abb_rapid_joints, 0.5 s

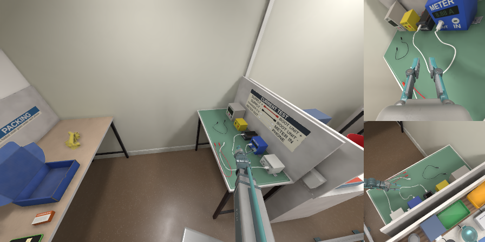R joints 5 71 40 35 -19 -8 61, 757 -70 95, 89 -12 -44, -38 -71 -59, 22. Torso joints 676. Base. Camera 37 195 877, 74 23 -63, 29 -96 0
MoveAbsJ [4.9,71.4,39.6,34.7,-18.9,-7.7,60.9], vmax, fine, tool0;
g_MoveTo 22.2;
Set_torso [675.5];
Set_base [0.0,0.0,0.0];

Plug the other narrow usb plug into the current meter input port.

MoveAbsJ [-1.6,77.1,69.4,64.6,-14.2,-26.2,39.2], vmax, fine, tool0;
